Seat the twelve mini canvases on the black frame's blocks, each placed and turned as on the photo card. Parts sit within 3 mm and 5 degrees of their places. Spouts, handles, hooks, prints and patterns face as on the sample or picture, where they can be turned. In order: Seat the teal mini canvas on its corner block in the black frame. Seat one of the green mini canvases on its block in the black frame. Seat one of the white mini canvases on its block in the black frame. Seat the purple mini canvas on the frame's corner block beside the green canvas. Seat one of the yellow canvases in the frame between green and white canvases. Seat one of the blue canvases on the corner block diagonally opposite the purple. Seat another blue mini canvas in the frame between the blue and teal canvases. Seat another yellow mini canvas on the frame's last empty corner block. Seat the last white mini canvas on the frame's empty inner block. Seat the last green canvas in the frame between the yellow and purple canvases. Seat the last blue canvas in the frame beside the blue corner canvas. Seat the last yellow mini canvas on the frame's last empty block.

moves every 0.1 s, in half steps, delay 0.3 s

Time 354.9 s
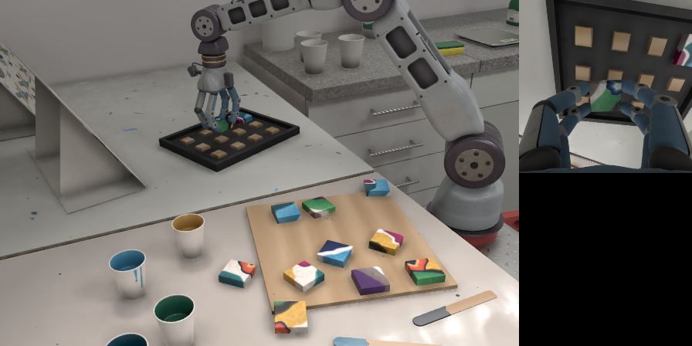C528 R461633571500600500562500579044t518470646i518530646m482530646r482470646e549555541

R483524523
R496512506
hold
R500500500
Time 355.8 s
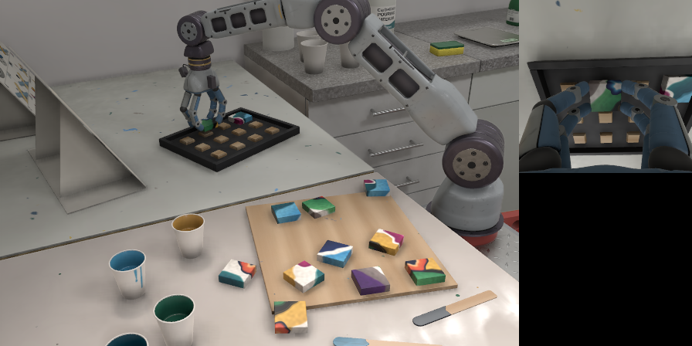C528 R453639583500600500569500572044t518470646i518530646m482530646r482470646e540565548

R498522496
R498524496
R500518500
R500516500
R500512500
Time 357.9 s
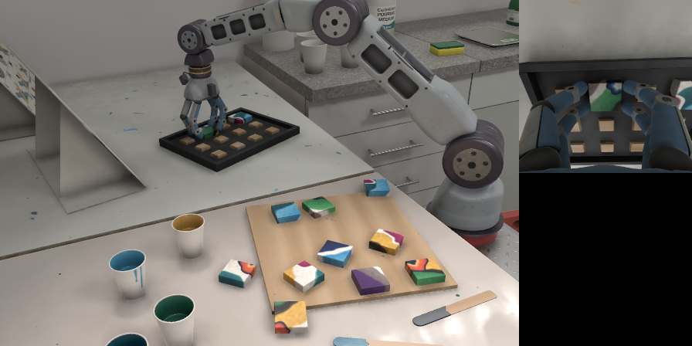C528 R453643583500600500569500572050t518467646i518533646m482533647r482467647e540565548

R531462391500492500500
R538484377500490498500
R540496369500490498500
R538500367498492500500
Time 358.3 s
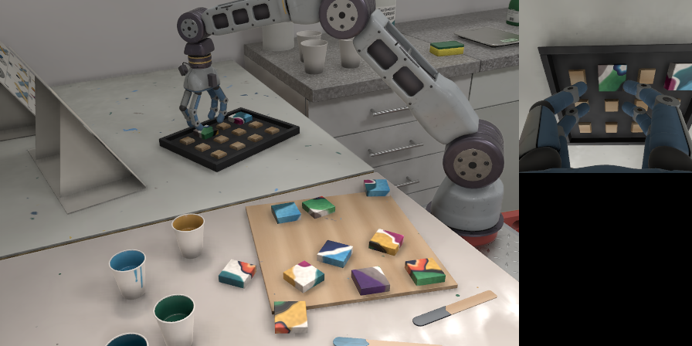C528 R456633571499600500567500574052t518466646i518534646m482534647r482466647e546557540

R538500369498492500500
R540500369498490500500
R540500369500490500500
R538500369500492500500
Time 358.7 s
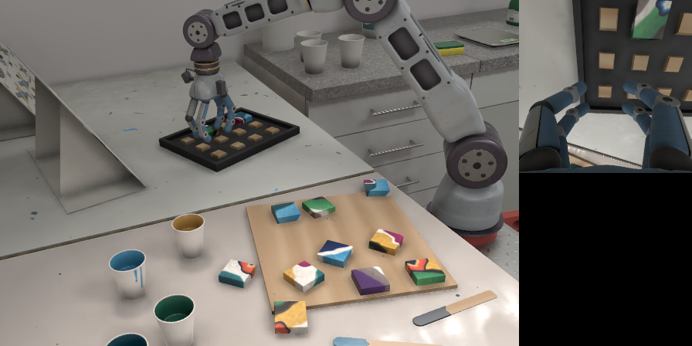C528 R464633545500600500563500578052t518466646i518534646m482534647r482466647e556547528

R538500369498492498500
R538500369498490500500
R538500369498490500500
R538498369498490500500
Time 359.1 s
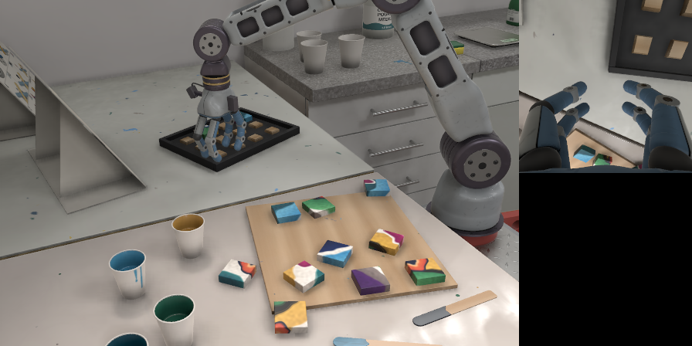C528 R472633517500600501557500582052t518466646i518534646m482534647r482466647e564543517

R538500369498492498500
R538500369500492500500
R536500367500490500500
R534500367498490500500
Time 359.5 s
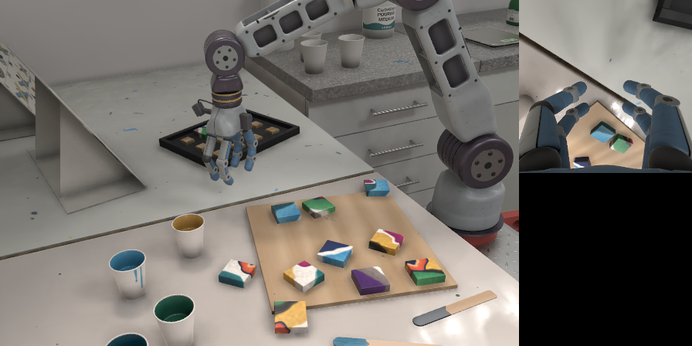C528 R480632490500600500551500586052t518466646i518534646m482534647r482466647e569541508

R530500367498490498500
R524500367498492500500
R508502368498492500500
R492504378498492500500
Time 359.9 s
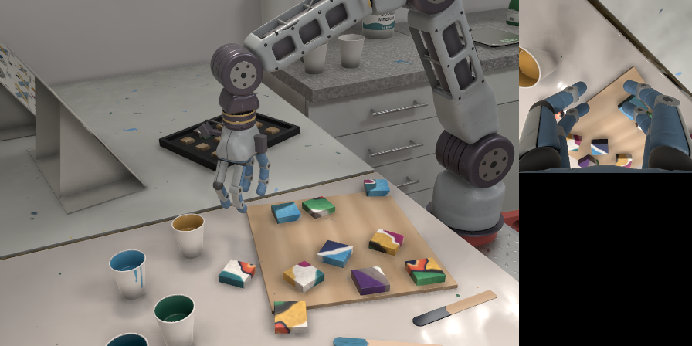C528 R488632463500600500546500589052t518466646i518534646m482534647r482466647e570542499

R473520409500492498500
R466532443500494500500
R473532475
R490520492
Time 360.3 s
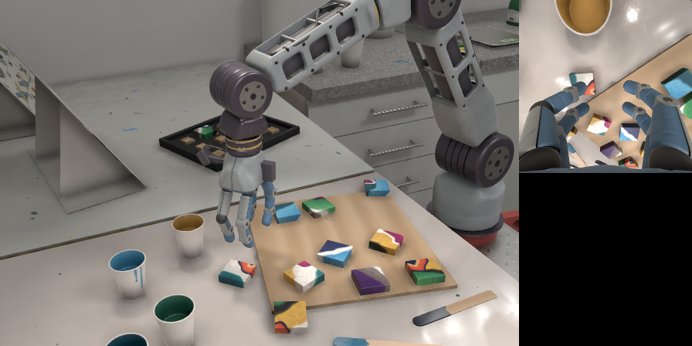C528 R489633436500600500540500592052t518466646i518534646m482534647r482466647e563549486

R498508500498500500500
hold
hold
hold
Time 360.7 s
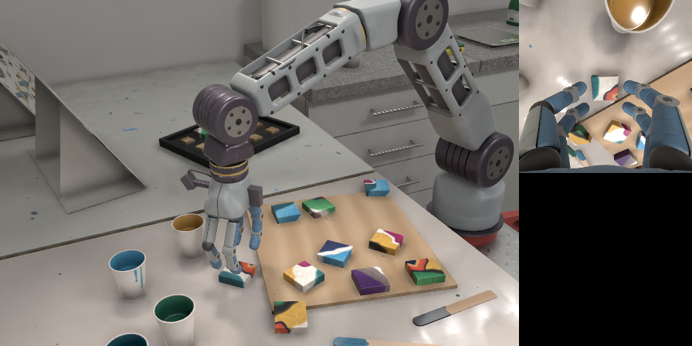C528 R484638431500600501538500592052t518466646i518534646m482534647r482466647e559552483

hold
R500520500
R500536498
R500538498500502500500
R502522500
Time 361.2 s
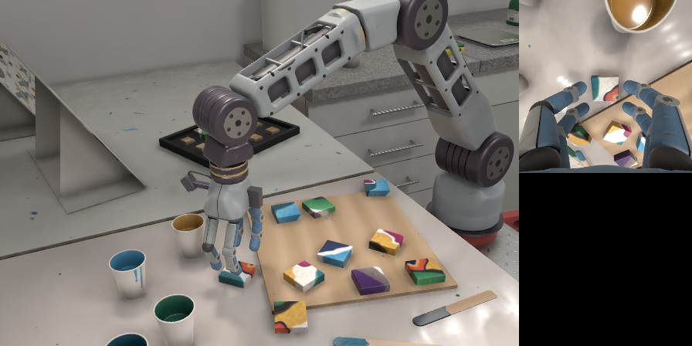C528 R484639431500600500538500592052t518466646i518534646m482534647r482466647e559552483

R500514500
R500508500
R500506500
hold
